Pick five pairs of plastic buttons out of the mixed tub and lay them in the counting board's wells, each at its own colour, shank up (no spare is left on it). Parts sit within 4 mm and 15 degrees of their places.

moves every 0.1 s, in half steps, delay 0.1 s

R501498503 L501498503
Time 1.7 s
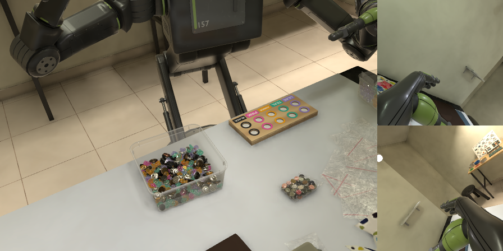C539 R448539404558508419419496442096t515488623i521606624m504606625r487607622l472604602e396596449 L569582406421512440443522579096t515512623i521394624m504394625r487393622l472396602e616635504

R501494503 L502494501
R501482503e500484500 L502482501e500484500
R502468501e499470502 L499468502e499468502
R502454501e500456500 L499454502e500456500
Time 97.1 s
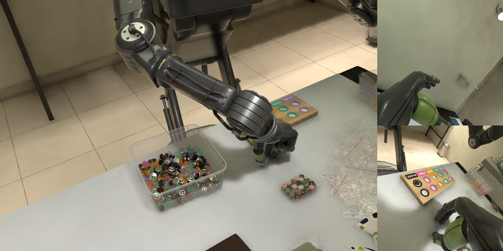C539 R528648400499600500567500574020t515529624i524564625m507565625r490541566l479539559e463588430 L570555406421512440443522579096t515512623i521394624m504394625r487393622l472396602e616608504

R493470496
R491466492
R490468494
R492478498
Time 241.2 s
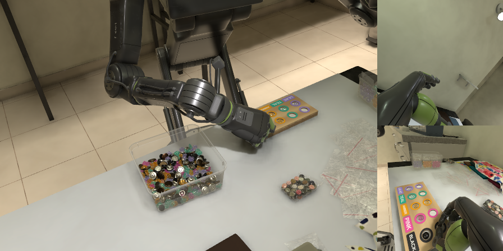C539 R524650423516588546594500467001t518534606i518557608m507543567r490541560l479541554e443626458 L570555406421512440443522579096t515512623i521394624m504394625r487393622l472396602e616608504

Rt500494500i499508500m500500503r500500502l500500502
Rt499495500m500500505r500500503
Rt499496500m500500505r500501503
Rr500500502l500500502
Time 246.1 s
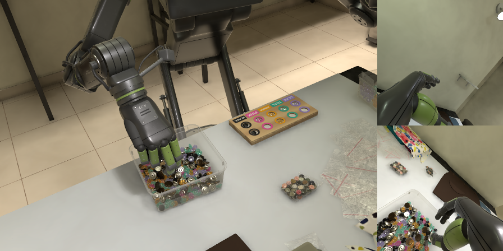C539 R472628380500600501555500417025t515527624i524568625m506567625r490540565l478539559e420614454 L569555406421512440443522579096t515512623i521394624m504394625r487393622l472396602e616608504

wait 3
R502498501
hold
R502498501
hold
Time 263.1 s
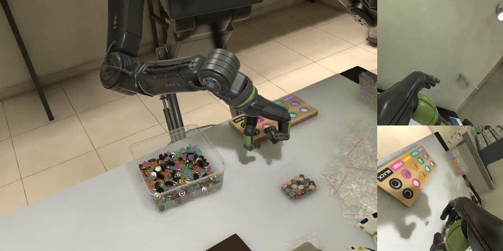C539 R527639397504595469593507535017t517523607i517567608m506543574r490541566l478540559e448611442 L570555406421512440443522579096t515512623i521394624m504394625r487393622l472396602e616608504

R501506503481516493500t500501500i500498500
R502508501481518493500t500503498i501495498m500500498r500500499l501500499
R502510501481518493500t500501499i500498499m500501500r499500500l501499500
R501512503481516493500t500505499i500497499m500500498r500500499l500500499
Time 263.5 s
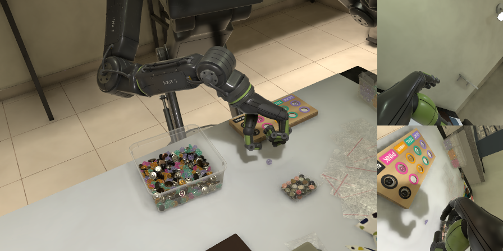C539 R528641396503589455597507521011t517527606i518564607m506543573r490541565l479540559e444616446 L570555406421512440443522579096t515512623i521394624m504394625r487393622l472396602e616608504

R501514503481516493500t500500501i500502501m500500501r500500501l500500501
R502516501481518493500
R503516502481518493500
R502512504481516493500
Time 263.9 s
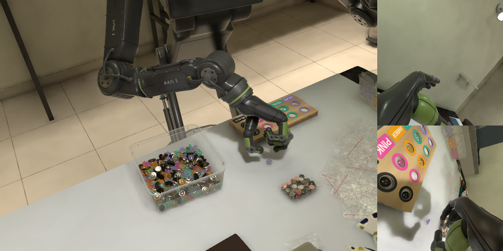C539 R528644396501583444599505509011t517528606i518565607m506543574r490540566l479539560e442621453 L570555406421512440443522579096t515512623i521394624m504394625r487393622l472396602e616608504

R501510503483516493500
R502510501485514494500
R502510501488510497500
R499506502492508498500
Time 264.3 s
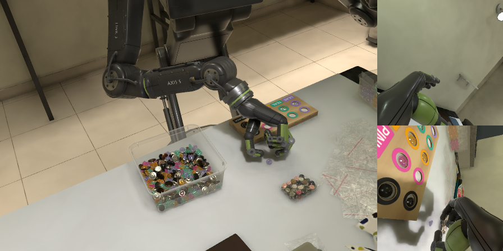C539 R529647396497574433600501496012t517528606i518566607m506543574r490540566l479539560e442627459 L570555406421512440443522579096t515512623i521394624m504394625r487393622l472396602e616608504

R499502502495506497500
hold
hold
hold
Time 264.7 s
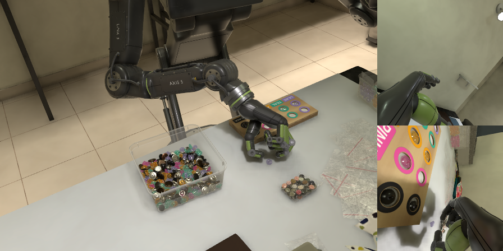C539 R529648396495572431600500493012t517528606i518566607m506543574r490540566l479539560e443629462 L570555406421512440443522579096t515512623i521394624m504394625r487393622l472396602e616608504

R497506501500488500500
R496514502499476502500
R495516501499476502500
R496514502500482500500
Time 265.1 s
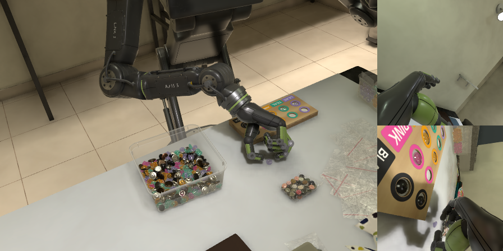C539 R529650396502572430600501504012t517527606i518566607m506543574r490540566l479539560e440627461 L570555406421512440443522579096t515512623i521394624m504394625r487393622l472396602e616608504

R497512501501488498500
R499508502
hold
R499500502
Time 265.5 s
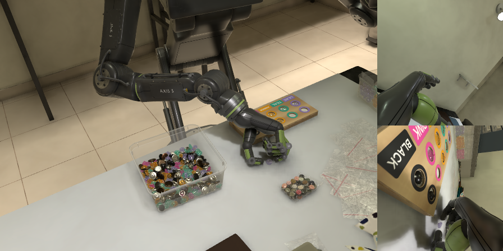C539 R529652396508572431599500511012t517527606i518566607m506543574r490540566l479539560e436625459 L570555406421512440443522579096t515512623i521394624m504394625r487393622l472396602e616608504

hold
Ri499501500
Rt500505500i500496500
hold
Ri501495500
Rt501502500i501495500
hold
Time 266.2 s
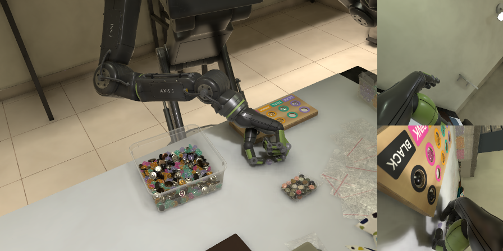C539 R529652396508572431599500511006t517532606i518563608m506543574r490540566l479539560e436625459 L570555406421512440443522579096t515512623i521394624m504394625r487393622l472396602e616608504

Rt500502500i500495500
Rt500502500i500495500
Rt500503500i500495500
Rt500500499i500499499r500500499l500500499
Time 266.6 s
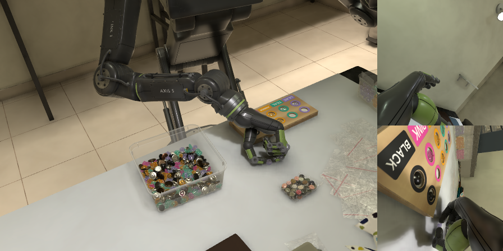C539 R529652396508572431599500511002t517533606i518558608m506543574r490540566l479539560e436625459 L570555406421512440443522579096t515512623i521394624m504394625r487393622l472396602e616608504

Rt501502498i501498498m500500497r500500497l500500497
hold
Rt501504499i501496499m500500497r500500497l501500497
Rt500503499m500500497r500500497
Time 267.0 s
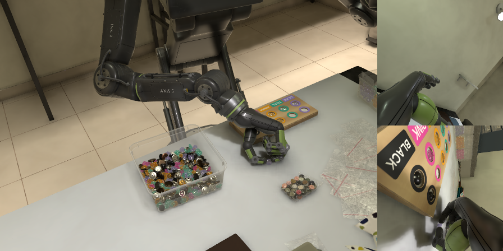C539 R529652396508572431599500511001t517534606i519558607m506543572r490540564l479539558e436625459 L570555406421512440443522579096t515512623i521394624m504394625r487393622l472396602e616608504

Rm500500497r500500497l501501498
Ri500496498m500500497r500500497l500500498
R497502501m500500497l500500498
hold
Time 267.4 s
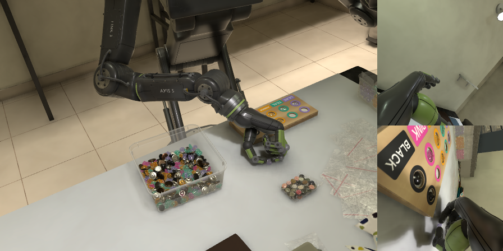C539 R529652396508572431599500511001t517534606i519557608m506543568r490540560l479540555e436625459 L570555406421512440443522579096t515512623i521394624m504394625r487393622l472396602e616608504

Rt501504499m500501498r500501498l500501499
hold
R497498501
R497494501r499501499l500501499
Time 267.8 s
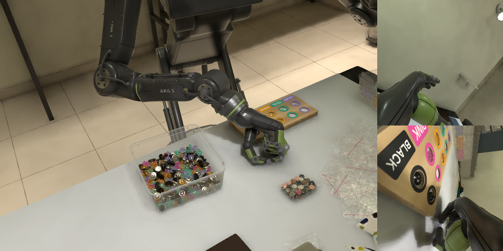C539 R529652396508572431599500511001t517534606i518557607m506544565r490541558l479541553e436625459 L570555406421512440443522579096t515512623i521394624m504394625r487393622l472396602e616608504

R497488501500502500500
R498482499505504499500t500502499i501497499r500501500
R500480500523514497500m500500501r500500501l501499501
R498482499540524496500m500500502r500500502l501499502
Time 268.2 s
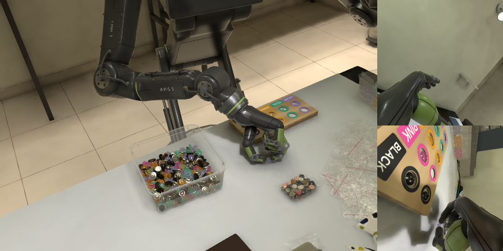C539 R528650396506575434600499508001t518534606i519557608m506544565r490542557l478541552e437625458 L570555406421512440443522579096t515512623i521394624m504394625r487393622l472396602e616608504

R498484499550528494500
R498484499554530495500m500500502r500500502
R498484499555532493500
R498486496552530494500
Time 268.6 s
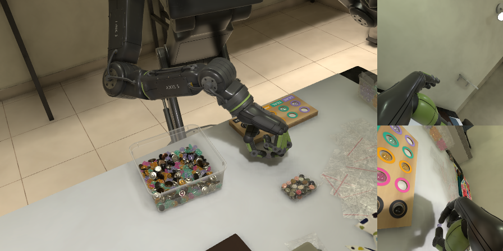C539 R528648397499592461599496488001t518534606i519557608m506544567r490542560l479541554e444623454 L570555406421512440443522579096t515512623i521394624m504394625r487393622l472396602e616608504

R497488498547526495500
R498488499540524496500
R497492501523514497500
hold
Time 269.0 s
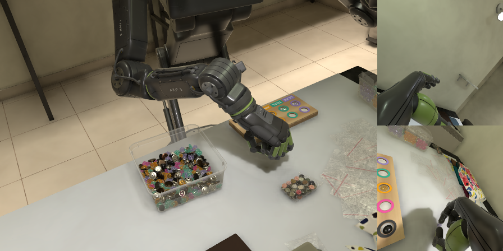C539 R528646398500600499594500466001t518534606i519557608m506544568r490542560l479540554e451620450 L570555406421512440443522579096t515512623i521394624m504394625r487393622l472396602e616608504

R497498501
R497498501500500500500
R501498503
R511498513505500499500
R526498531509498496500e510498499
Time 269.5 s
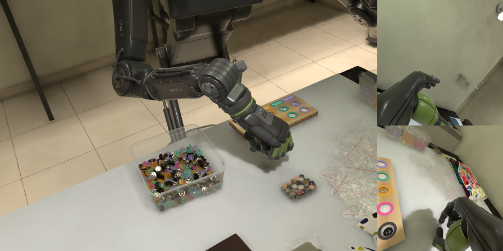C539 R529646398500600501594500465001t518534606i519557608m506544568r490542560l479540554e451620450 L570555406421512440443522579096t515512623i521394624m504394625r487393622l472396602e616608504

R545496554516496496500e513494494
R561494573523496493500e518490490
R571496581526496492500e531498499
R573496585527496490500e545506510
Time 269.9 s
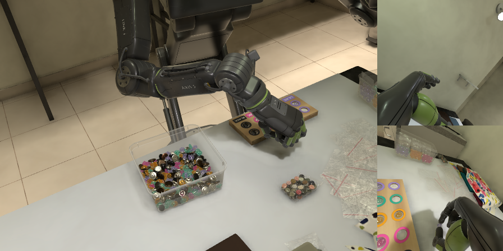C539 R540646411504599514595501468001t518534606i519557608m506544568r490542560l479540554e454619449 L570555406421512440443522579096t515512623i521394624m504394625r487393622l472396602e616608504

R575494586528496491500e552512519
R570494586528496491500
R555498584526494492500
R538502581524496491500
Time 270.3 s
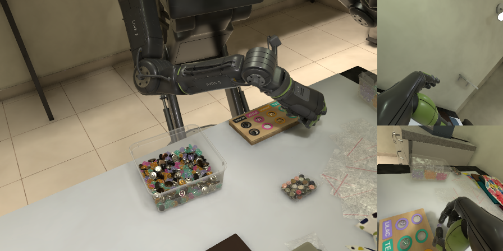C539 R556645430510593535596501471001t518534606i519557608m506544568r490542560l479540554e464621452 L570555406421512440443522579096t515512623i521394624m504394625r487393622l472396602e616608504

R518504564518498492500e503514518
R503504541512498495500e487504502
R497502521506498497500e489500496
hold
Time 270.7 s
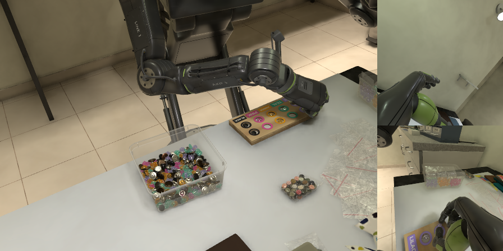C539 R561646442513588545596500473001t518534606i519557608m506544568r490542560l479540554e466624456 L570555406421512440443522579096t515512623i521394624m504394625r487393622l472396602e616608504

hold
hold
R496504500
R494510499
R495514497
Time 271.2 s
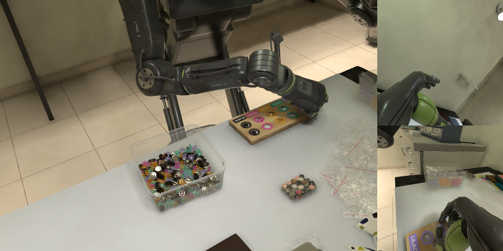C539 R560647443513588546596500473001t518534606i519557608m506544568r490542560l479540554e465624456 L570555406421512440443522579096t515512623i521394624m504394625r487393622l472396602e616608504

R495514497500500500500
R496512500
R497508501
hold
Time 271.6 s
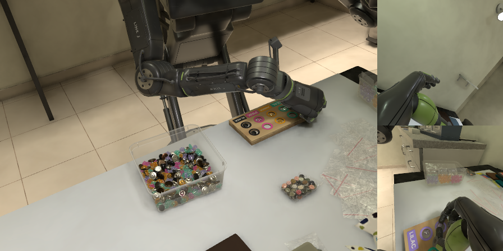C539 R560650442513588547596500473001t518534606i519557608m506544568r490542560l479540554e464625457 L570555406421512440443522579096t515512623i521394624m504394625r487393622l472396602e616608504

Rt501501500l500500501
hold
hold
Rt500501500i500499499
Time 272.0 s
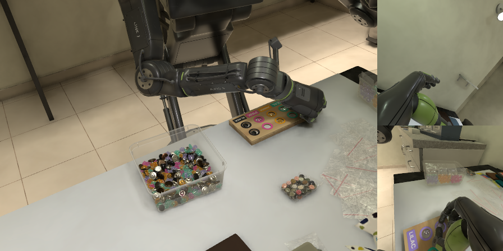C539 R560650442513588546596500473001t518534606i519557608m506544568r490542561l479540555e464625457 L570555406421512440443522579096t515512623i521394624m504394625r487393622l472396602e616608504

Rt499500500i500501500l500500499
Rt500498500i500502500
Rt500495501i500504500
Rt499494501i499507500m500500502r500499501l500500501
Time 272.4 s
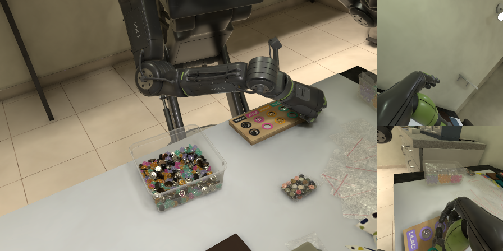C539 R560650442513588546596500473003t518533606i519558607m506544568r490542560l478540554e464625457 L570555406421512440443522579096t515512623i521394624m504394625r487393622l472396602e616608504

Rt499494501i499508500m500499504r500499503
Rt498495501i498506501m500499504r500498503l500500503
Rt498496501m500500504r500499503l500500502
Rt499498501r500500503l501499504
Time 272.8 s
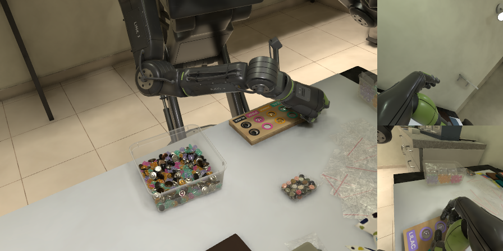C539 R560650442513588546596500473011t518528606i518566607m506543572r490540563l478540557e464625457 L570555406421512440443522579096t515512623i521394624m504394625r487393622l472396602e616608504

Rt500503499i500497499m500500501r500501501l501499502
Rt500507498i501493497m500500497r500501498l501500499
Rt501510497i502490496r500500497
Rm500500497r500500497l501500497
R499496502t499495502i499505503m500500502r500500502l500500502
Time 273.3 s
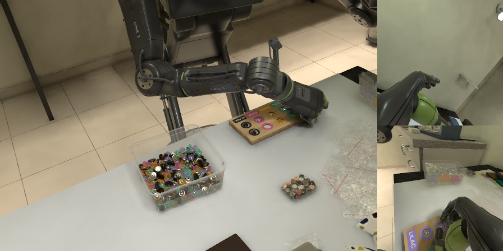C539 R560650442513588546596500473003t518534604i519560605m506543571r490541563l479540557e464625457 L570555406421512440443522579096t515512623i521394624m504394625r487393622l472396602e616608504

R499490502t499493503m500499503r500500502l500499503
R499484502t499493503m500500502
R496480502490496501500t500498501m500501502r500500502
R494478503472486504500
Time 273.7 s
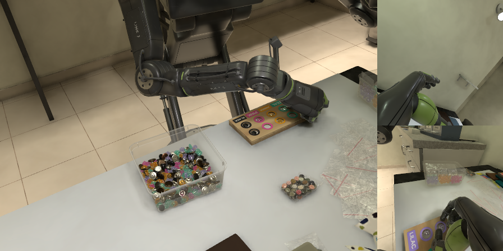C539 R560649442513588546596500473008t517530606i518564608m506543573r490540565l479539559e464624457 L570555406421512440443522579096t515512623i521394624m504394625r487393622l472396602e616608504

R491476504459480506500
R491476504456478507500
R491476504456478507500
R491478504458478505500
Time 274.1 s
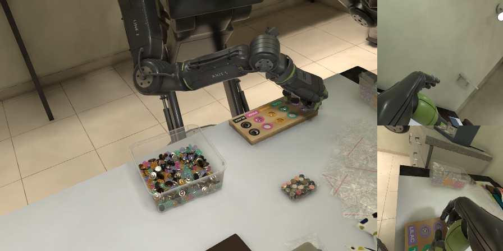C539 R558644442505597523599499486010t517529607i518565608m506544574r490540566l479539560e464621453 L570555406421512440443522579096t515512623i521394624m504394625r487393622l472396602e616608504

R492482505466482503500
R495490504483492502500
hold
hold
